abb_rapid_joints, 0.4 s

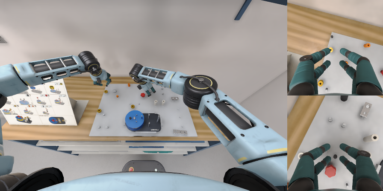R joints 82 -5 -103 47 -110 88 31, 582 -49 61, 19 -38 -90, -91 -42 -1, 22, tips 19 -19 131, 19 19 131, -19 19 131, -19 -19 131. L joints 100 49 -109 96 -108 67 -24, 594 263 144, 41 11 -91, 26 -97 0, 22, tips 19 19 131, 19 -19 131, -19 -20 131, -19 19 132. Torso joints 747. Base. Head 0 52. Camera 131 2 581, 62 0 -78, 0 -100 0
T_ROB_R: MoveAbsJ [82.4,-5.1,-102.5,47.4,-110.0,88.3,31.3], vmax, fine, tool0;
T_ROB_R: g_MoveTo 21.7;
T_ROB_R: Set_thumb [18.5,-19.2,131.4];
T_ROB_R: Set_index [18.6,18.8,131.2];
T_ROB_R: Set_middle [-18.6,19.0,131.0];
T_ROB_R: Set_ring [-18.6,-18.8,131.1];
T_ROB_L: MoveAbsJ [100.3,49.5,-108.6,95.6,-107.8,67.2,-23.6], vmax, fine, tool0;
T_ROB_L: g_MoveTo 22.1;
T_ROB_L: Set_thumb [18.5,19.1,130.9];
T_ROB_L: Set_index [18.6,-19.2,131.0];
T_ROB_L: Set_middle [-18.6,-19.6,131.3];
T_ROB_L: Set_ring [-18.6,19.3,131.6];
Set_torso [747.3];
Set_base [0.0,0.0,0.0];
Set_head [0.1,51.5];

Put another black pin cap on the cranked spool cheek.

T_ROB_R: MoveAbsJ [80.9,-6.4,-103.0,44.5,-110.2,87.2,30.2], vmax, fine, tool0;
T_ROB_R: g_MoveTo 21.9;
T_ROB_R: Set_thumb [18.5,-19.1,131.5];
T_ROB_R: Set_index [18.6,19.1,131.4];
T_ROB_R: Set_middle [-18.6,19.4,131.3];
T_ROB_R: Set_ring [-18.6,-19.1,131.2];
T_ROB_L: MoveAbsJ [100.4,49.4,-108.5,95.6,-107.8,67.3,-23.5], vmax, fine, tool0;
T_ROB_L: Set_thumb [18.5,19.7,131.0];
T_ROB_L: Set_index [18.6,-19.1,131.0];
T_ROB_L: Set_middle [-18.6,-20.0,131.3];
T_ROB_L: Set_ring [-18.6,19.4,131.5];
Set_base [0.0,0.1,0.0];
